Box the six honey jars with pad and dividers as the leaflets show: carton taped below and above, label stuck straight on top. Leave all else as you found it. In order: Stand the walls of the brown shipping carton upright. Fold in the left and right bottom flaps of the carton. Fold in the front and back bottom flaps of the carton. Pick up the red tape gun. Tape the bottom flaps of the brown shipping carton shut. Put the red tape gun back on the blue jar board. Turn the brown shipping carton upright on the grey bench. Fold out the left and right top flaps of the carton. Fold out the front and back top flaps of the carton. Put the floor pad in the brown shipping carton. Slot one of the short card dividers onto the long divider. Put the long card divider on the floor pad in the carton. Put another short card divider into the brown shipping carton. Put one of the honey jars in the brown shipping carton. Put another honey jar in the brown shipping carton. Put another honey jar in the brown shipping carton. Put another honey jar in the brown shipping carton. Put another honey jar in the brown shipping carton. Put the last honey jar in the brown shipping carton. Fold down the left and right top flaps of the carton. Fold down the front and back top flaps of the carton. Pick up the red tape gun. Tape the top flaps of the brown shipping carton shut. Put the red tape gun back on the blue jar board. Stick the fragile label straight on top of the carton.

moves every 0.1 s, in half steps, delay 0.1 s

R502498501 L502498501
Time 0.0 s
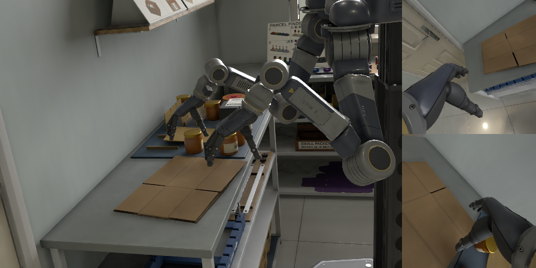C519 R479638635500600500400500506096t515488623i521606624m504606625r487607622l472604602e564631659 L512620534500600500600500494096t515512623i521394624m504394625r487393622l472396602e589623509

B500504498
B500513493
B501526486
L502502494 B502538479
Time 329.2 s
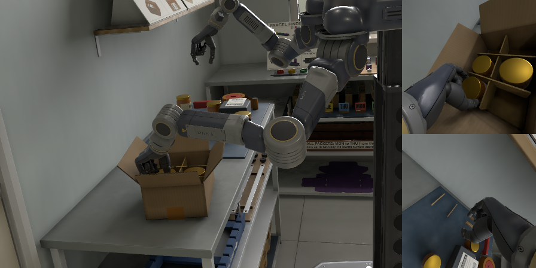C519 R497592710500600500401500515022t515521624i515573625m506544574r490540566l478539559e576595724 L459646562503600502567499426038t515488625i515416626m506455563r490458556l478459551e542603505

hold
hold
hold
hold
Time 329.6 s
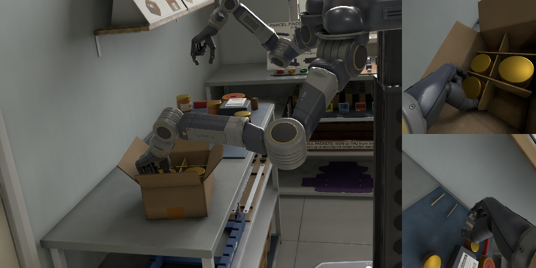C519 R497592710500600500401500515022t515521624i515573625m506544574r490540566l478539559e576595724 L459648562503600502567499426038t515488625i515416626m506455563r490458556l478459551e542604505

hold
L503498499t502481497i502519498
Lt499500500i500501500
Lt500501500i500498500
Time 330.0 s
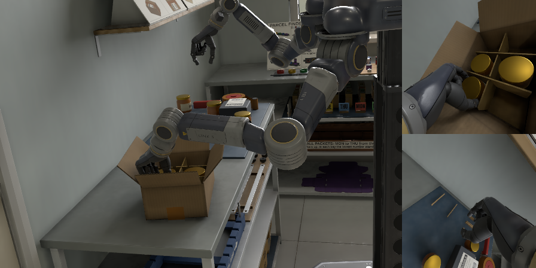C519 R497592710500600500401500515022t515521624i515573625m506544574r490540566l478539559e576595724 L459648563503600502567499426039t515489625i515415626m506455563r490458556l478459551e542604506

Lt500502500i500497500
Lt501502500i500496500
Lt501507500i500496500m500501503r500501502l500501501
L501490498t500504500i500499500m500500506r501503503l501503503
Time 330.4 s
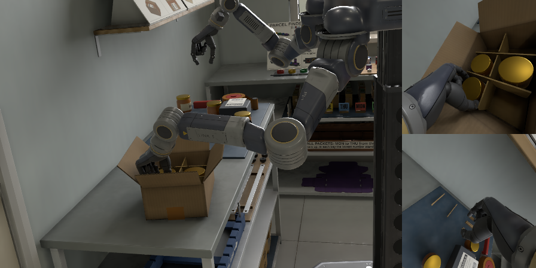C519 R497592710500600500401500515022t515521624i515573625m506544574r490540566l478539559e576595724 L459647563503600502567499426044t515492625i515411626m506455563r490458556l478459551e542604505

L503472499t500501500i500502500m500500506r500501506l501502505
L503448499t500501500i500501500m500500506r500500504
L503426499t500501500m500501505r500501503l500500502
L501406498t500503500i500496500m500501504r500500502l500500502e479450488
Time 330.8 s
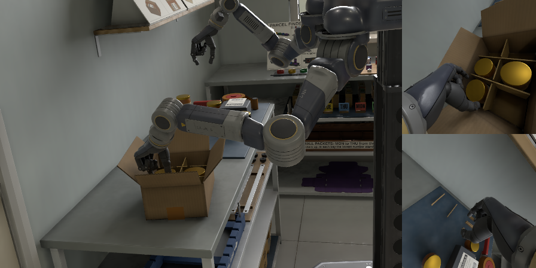C519 R497592710500600500401500515022t515521624i515573625m506544574r490540566l478539559e576595724 L459639562503600502567499426048t515496625i515412626m506456571r490460562l479461556e541602505

L503392499m500500502r500500502e476442489
R503514517500512500500t500496500i500504500 L503414499r500500502e479452495
R507542551500532500500 L503460499r500500502l501500502e487478501
R509560572500546500500t500493500i500506500 L503490499
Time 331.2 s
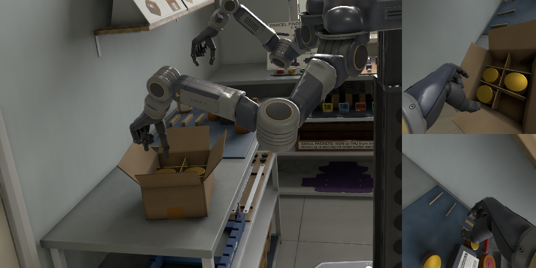C519 R498594713500600500402500522025t515519624i515575625m506544574r490540566l478539559e577595724 L459620562503600502567499426051t515498625i515408626m506456574r490460564l478461558e537591502

R509566579500550500500 Lr500499501
R509564579502550501500t500493500i500506500 Ll500500501
R510564577502550501500i500505500
R510566577502550501500t500494500i500506500e515524489
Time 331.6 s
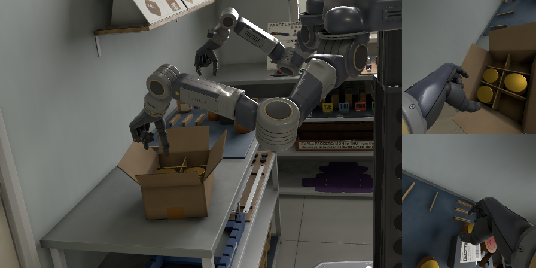C519 R499609731500600500417500556036t515512624i515582625m506544574r490540566l478539559e583604722 L460620562503600502567499426052t515498625i515408626m506456574r490460566l479461560e537591502

R509566579502550501500t500495500i500505500e511520491
R510564577502552501500t500493500i500506500e501518488
R510564577500552500500t500494500i500505500e493514488
R507566578500550500500t500494500i500506500e487510491
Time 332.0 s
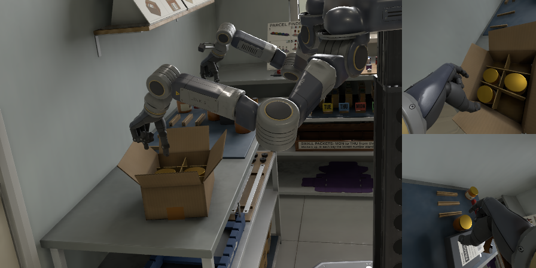C519 R501624748500600500445500584047t515505624i515589626m506544574r490540566l478539559e586609719 L460620562503600502567499426052t515498625i515408626m506456574r490460566l479461560e537591502

R507566578502550501500t500494500i500506500e481506492
R508550559503538499500t500496500i500504500
R505520525503518499500
R502502504
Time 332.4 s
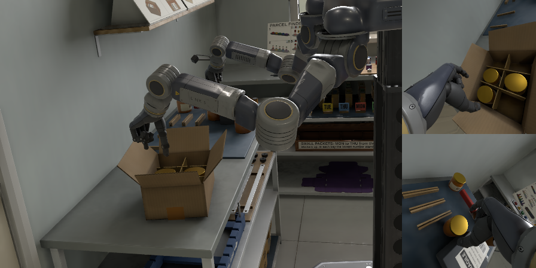C519 R503636763500600500474500597056t515498624i515596626m506544574r490540566l478539559e583610718 L459620562503600502567499426052t515498625i515408626m506456574r490460566l479461560e537591502

hold
hold
hold
L500500500
hold
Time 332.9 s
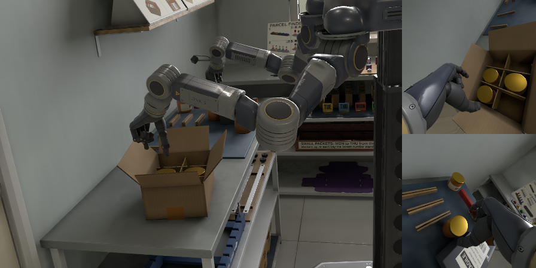C519 R503636763500600500474500597057t515498624i515596626m506544574r490540566l478539559e582611718 L460620562503600502567499426052t515498625i515408626m506456574r490460566l479461560e537591502

hold
hold
R500520500t500504501i500498501
R498540499499500502500t501513501i501489501m500500498r500500498l501500499
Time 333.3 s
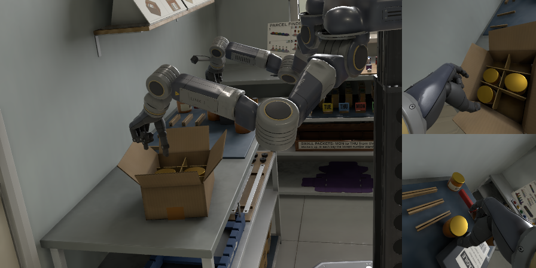C519 R503637763500600501474499597056t515498624i515596626m506544574r490540566l478539559e582611718 L459620562503600502567499426052t515498625i515408626m506456574r490460566l479461560e537591502

R498542499t500504500i500497500m500500501r500500499l501500500
R501534498t500502499i500500499m500500501r500500501
R501528498i500500499m500500501r500500501l500500501
R501524498
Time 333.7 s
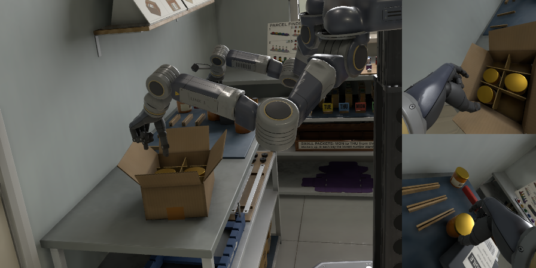C519 R502646763500600500474500597047t515505624i515591626m506544575r490540566l479539559e583614715 L459620562503600502567499426052t515498625i515408626m506456574r490460566l479461560e537591502

R501514498t500506500i500496500m500500499r500500499l500500499
Rt500501500i500499500m500500499r499500500l500499500
R503498499t500499500m499500500r499500500
R503498499t500500501i500496500m500500501r500500501
Rt500501500r501500500
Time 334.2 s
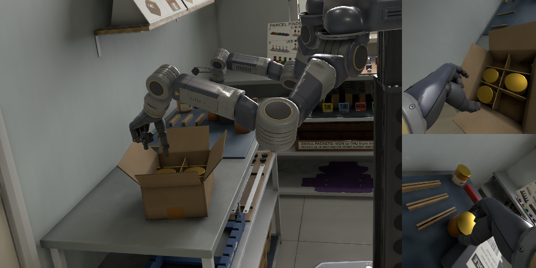C519 R502649763499600500474500597043t515507625i515585626m506543574r490540566l478538560e583615714 L459620562503600502567499426052t515498625i515408626m506456574r490460566l479461560e537591502

Rt500499500i500496500l500501500
Rt500499500i500499500
Rt501512500i501487499m500500498r500500498l500501499
Rt502527497i502473496m500500497r500500497l501500497
Rt502536493i503465492m500500497l501500497
Rm500500497r500500497
Rt503537492i504463490m500500497r500500497l501500498
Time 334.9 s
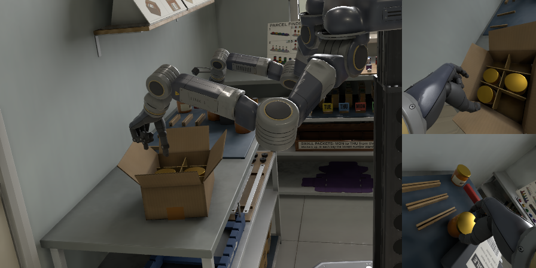C519 R502649763499600500474500597038t515510625i515582625m506544572r491540563l479539557e583615714 L459620562503600502567499426052t515498625i515408626m506456574r490460566l479461560e537591502

Rt503536492m500500497l501500498
Rm500500497r500500497l500500498
hold
Rm500500497r499500497l500500498
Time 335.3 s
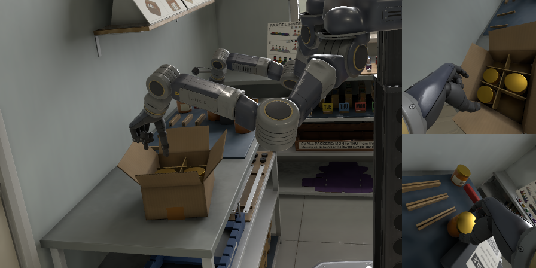C519 R502649763499600500475500597038t515510625i516582625m506544568r491540560l479539554e583615714 L459620562503600502567499426052t515498625i515408626m506456574r490460566l479461560e537591502

R501494498
R501466498m500500497r500501498l500501498
R501434498500500500500e491470520
R503418499e487462525
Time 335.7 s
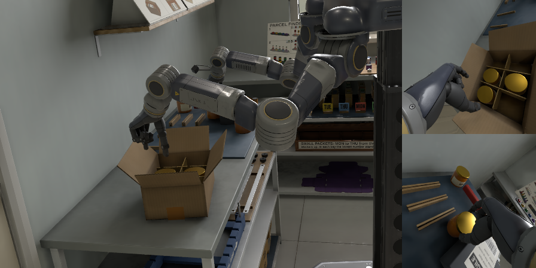C519 R502644763500600500475500597038t515510625i517582626m506544564r490540557l479540552e583615714 L459620563503600502567499426052t515498625i515408626m506456574r490460566l479461560e537591502

R503416499t503536492m500501499r499502499l500501499e485464521
R501418498e484464520
R502418494e482464519 L504496491500498500500
R500412471500494500500e482466516 L512488455500486500500
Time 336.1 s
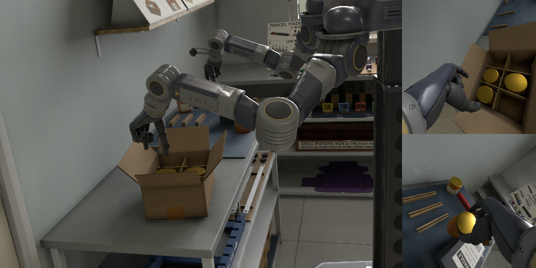C519 R502627763500600500475500597038t515510625i517582626m506545563r490542556l478541551e581607719 L459620562503600502567499426052t515498625i515408626m506456574r490460566l479461560e537591502

R497404444500488500500e481464514 L522478415499474502500
R496404427500484500500e478464511 L529484394499462502500
R496414420500482500500e476468507 L530494389500456500500
R494436413500478500500t504536492r500501500e474478502 L528500391500456500500
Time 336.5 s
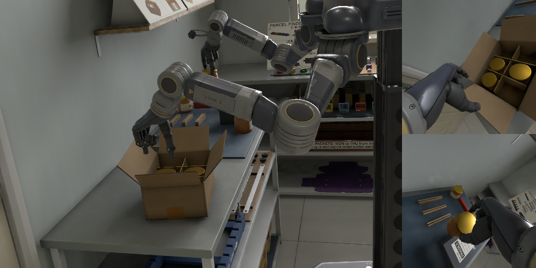C519 R501608751499600500465500594038t515510625i517582626m506545563r490542556l478541551e577600723 L464617544502600502582499443052t515498625i515408626m506456574r490460566l479461560e546591494

R489456406500476500500e475488497 L526500394497454501500
R489476396498472499500e474500492 L526502394497454501500
R490488387498468499500e475506487 L527500393499454502500
R491494382500468500500e473504486 L529500394499452502500
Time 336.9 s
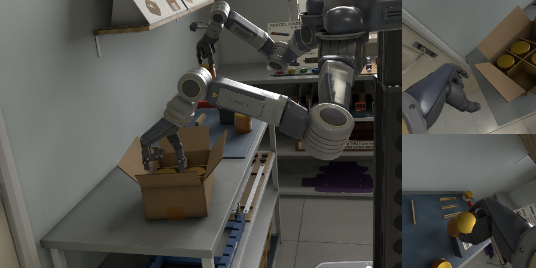C519 R499600729500600500447500585038t516510625i517582626m506545563r490543556l478541551e573597722 L469617520501600501597500475052t515498625i515408626m506456574r490460566l479461560e561592487

R490496384500468500500e479486498 L529500394497454501500
R490496384498466499500e487458513 L527500393498460499500
R490496384498466499500e486436520 L524498400500468500500
R489498386500468500500e482424519 L517498439499482502500
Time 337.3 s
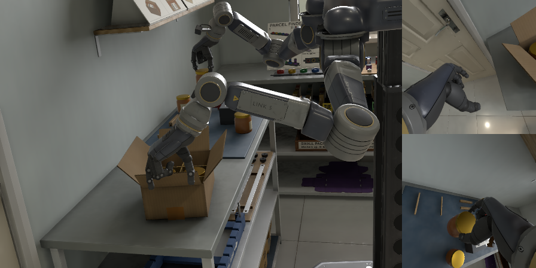C519 R496599703500600501428499569038t516510625i517582626m506545563r490543556l478541551e568594722 L475617496500600501600500508052t515498625i515408626m506456574r490460566l479461560e572593484

R489498386497468501500e477416513
R490496384497468501500e463420497 L502498501
R491496385497468501500e452448482 L501498503
R489496386497466501500e440478467
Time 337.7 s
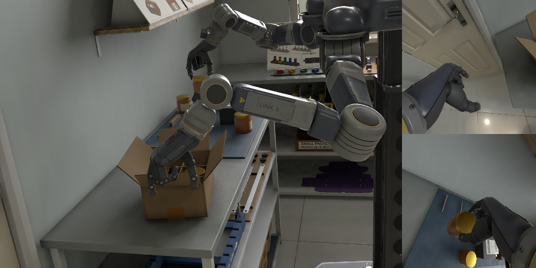C519 R493599677500600501413499549038t516510625i517582625m506545563r490543556l478541551e562577724 L476617491499600501599501513052t515498625i515408626m506456574r490460566l479461560e575593484

R489496386500466500500e434490458
R490496384500466500500e433492449
R491496385497466501500e438494445
R490496387497464501500e441494441
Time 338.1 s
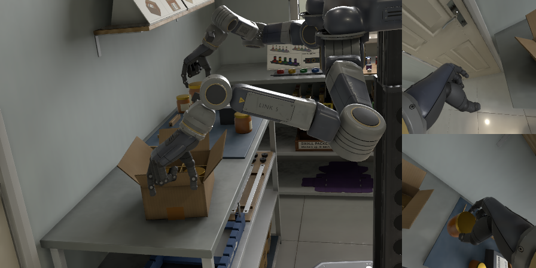C519 R490600651500600500403500525038t516510625i517582625m506545563r490543556l478541551e548573715 L476617491500600501599500513052t515498625i515408626m506456574r490460566l479461560e575593484

R490494387499464502500e446492441
R490496387499464502500e449490436
R491496385500464500500e451496430
R491496385500466500500
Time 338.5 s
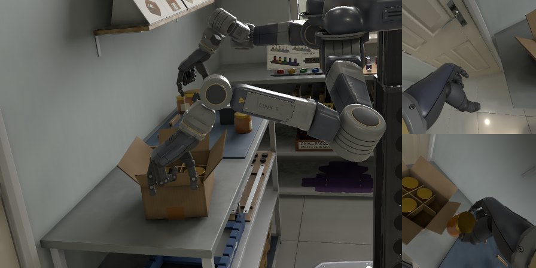C519 R487600626500600500400500497038t516510625i517582625m506545563r490543556l478541551e536571701 L476617491500600501599500513052t515498625i515408626m506456574r490460566l479461560e575593484

R490496387499466502500
R492496388499464502500
R492496388497464501500
R490496387497464501500
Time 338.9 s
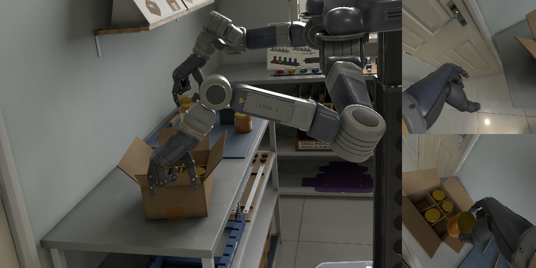C519 R485600600500600501405501470038t516510625i517582625m506545563r490543556l478541551e527571684 L476617491500600501599500513052t515498625i515408626m506456574r490460566l479461560e575593483

R491498389499466502500e482494417
R491508392499470502500e488494419
R490518394497476501500e494506416
R492536402497482501500e499512417
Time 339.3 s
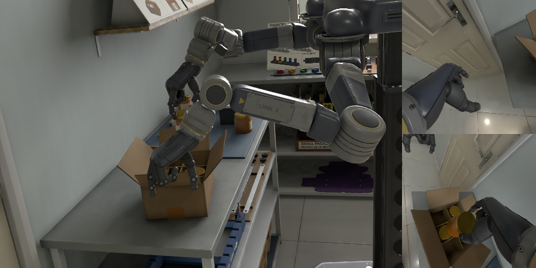C519 R482601574501600501415501448038t516510625i517582625m506545563r490543556l478541551e522571665 L476617491500600501599500513052t515498625i515408626m506456574r490460566l479461560e575594483

R493552415499490502500
R496560446499496502500
R499562477498498503500t504536491i502463490
R499566497
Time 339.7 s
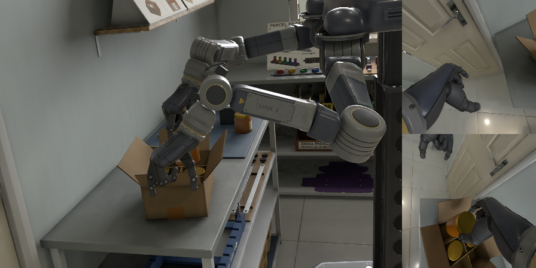C519 R480613558500600501419501442038t516510625i517582625m506545563r490543556l478541551e523575649 L476618491500600501599500513052t515498625i515408626m506456574r490460566l479461560e575593483

R501560506
R501536506e503518502
Rt499536492
hold
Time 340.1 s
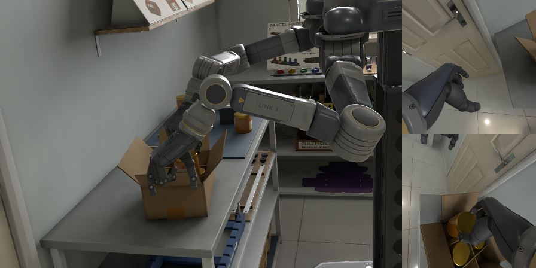C519 R480625558500600500419500441038t519510625i513582625m506545563r490543556l478541551e524582649 L476617492500600501599500513052t515498625i515408626m506456574r490460566l479461560e575593483

R503496502
hold
Rt498536492
hold
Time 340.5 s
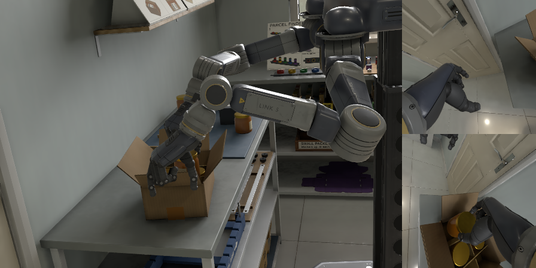C519 R480625558499600500419499442038t518510625i513582625m506545563r490543556l478541551e524582650 L476618491500600501599500513052t515498625i515408626m506456574r490460566l479461560e575593484

hold
R505494503
R504494505
L502496504
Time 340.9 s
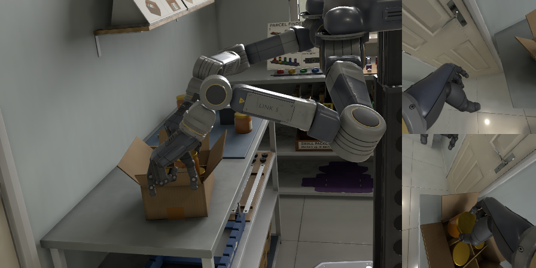C519 R480624558500600500419499442038t516510625i513582625m506545563r490543556l478541551e524582650 L476617491500600501599500513052t515498625i515408626m506456574r490460566l479461560e575593484

hold
Rt499536492
L503498502
R503498502
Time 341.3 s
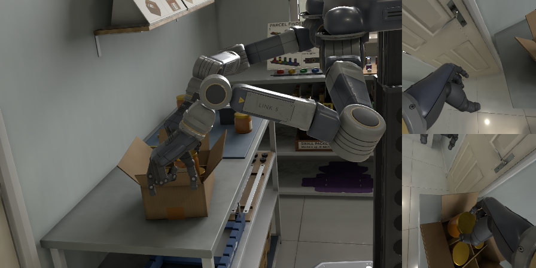C519 R480624558500600500419499442038t514510624i513582625m506545563r490543556l478541551e524582650 L476617492500600501599500513052t515498625i515408626m506456574r490460566l479461560e575593483

R505502503503500502500
R507504505
R505506503503498502500
R503506502
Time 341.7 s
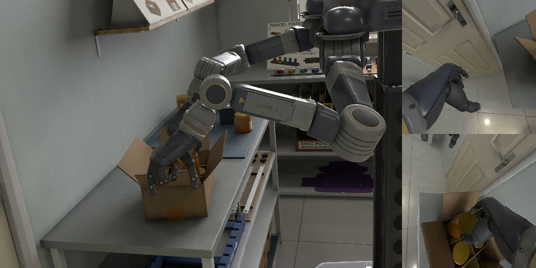C519 R480626559499600502419500441038t513510624i513582625m506545563r490543556l478541551e524582650 L476617492500600501599500513052t515498625i515408626m506456574r490460566l479461560e575593484

R503506502
R503506502
R503506502
R503504502
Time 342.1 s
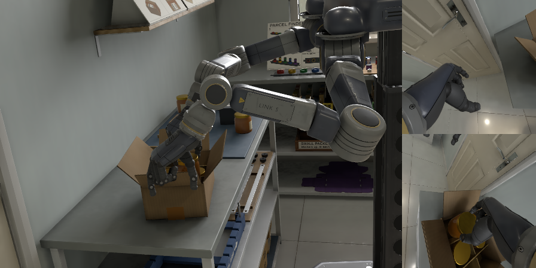C519 R480628559498600502419500441038t513510624i513582625m506545563r490543556l478541551e524583650 L476617492500600501599500513052t515498625i515408626m506456574r490460566l479461560e575593484

R503504502
R503504502
R502504501
hold
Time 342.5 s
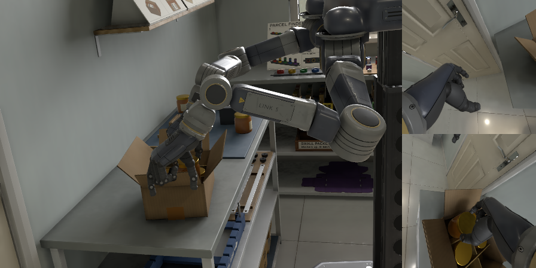C519 R481630559498600502419500441038t513510624i513582625m506545563r490543556l478541551e524584650 L476617492500600501599500513052t515498625i515408626m506456574r490460566l479461560e575593484

R503496502
hold
hold
R503516502e501504496
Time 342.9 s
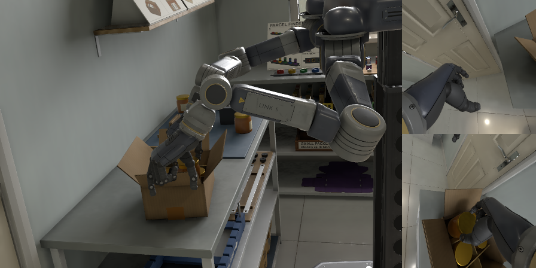C519 R480630559498600502419500441038t513510624i513582625m506545563r490543556l478541551e524584650 L476617492500600501599500513052t515498625i515408626m506456574r490460566l479461560e575593484

R503538502e502512497
R503548502e505520496
R502544504e506524495
R502536504e505518493
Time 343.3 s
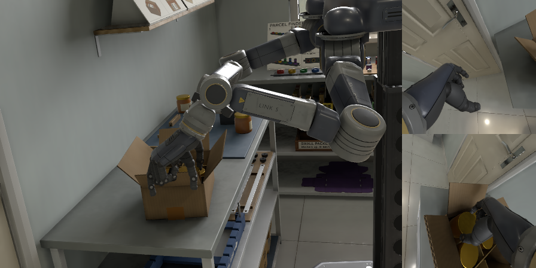C519 R481639559498600502419500441038t513510624i513582625m506545563r490543556l478541551e525587650 L476617492500600501599500513052t515498625i515408626m506456574r490460566l479461560e575593483

R503528502e503512492
R503522502
R502518501
R502508501
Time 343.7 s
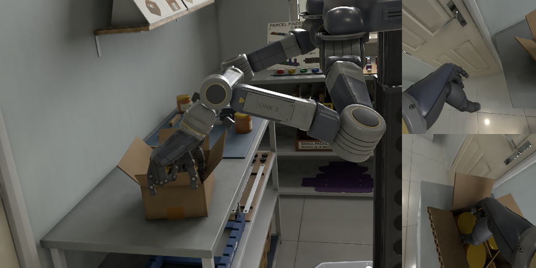C519 R481646559498600502419500441038t513510624i513582625m506545563r490543556l478541551e526591650 L476617492500600501599500513052t515498625i515408626m506456574r490460566l479461560e575593483

hold
hold
hold
hold
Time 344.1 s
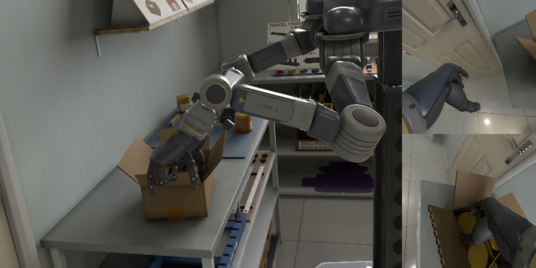C519 R481647559498600502419500441038t513510624i513582625m506545563r490543556l478541551e526591649 L476617492500600501599500513052t515498625i515408626m506456574r490460566l479461560e575593484

R503498502t501527495i505471494
Rt500509499i502490499
Rt500499500i499501500
Rt500498500i498502500
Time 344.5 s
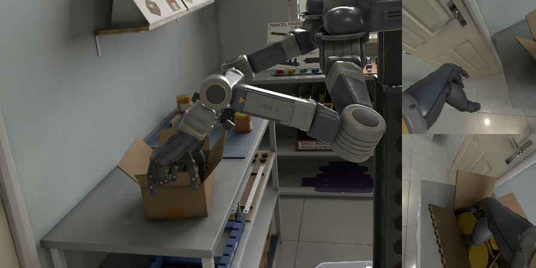C519 R481648559498600502419500441040t513509624i514582625m506545563r490543556l478541551e526592649 L476617492500600501599500513052t515498625i515408626m506456574r490460566l479461560e575593484

Rt500498500i499503500
Rt501497500i500504500
Rt502495500i501505500m500499505r500499502l500500503
Ri501502500m500498507r500498506l500499503
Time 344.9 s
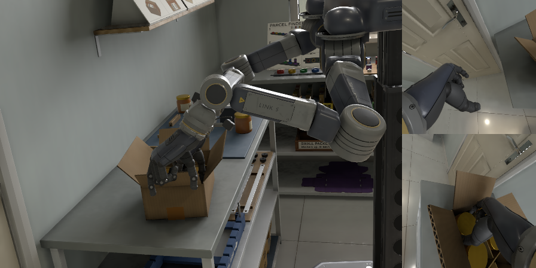C519 R480647559498600502419500441044t513507624i513587625m506545563r490543556l478541551e526591649 L476617492500600501599500513052t515498625i515408626m506456574r490460566l479461560e575593484

R503496502t503497500i501500500m500499507r500499504l501498506
R503480502t503498500i501499500m500500506
R504460501t503497500i501501500r500500502l500500503
R503434502l500500502
